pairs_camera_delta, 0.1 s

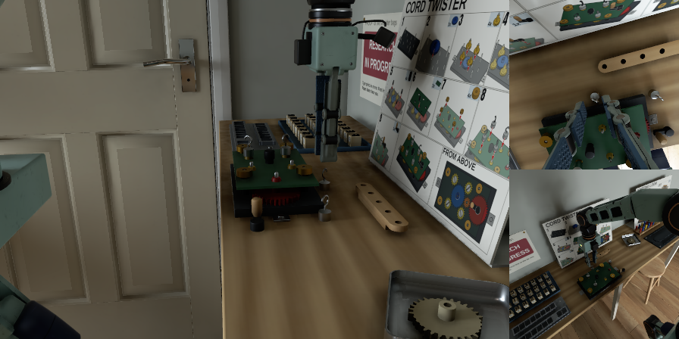R 114 -39 731, 1 95 31, 9 30 -95, 30. Base. Camera 261, -2 -95 -30

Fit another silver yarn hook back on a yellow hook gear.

position x=-1 y=+9 z=+3 rotation rx=+0.0 ry=+0.3 rz=+0.0
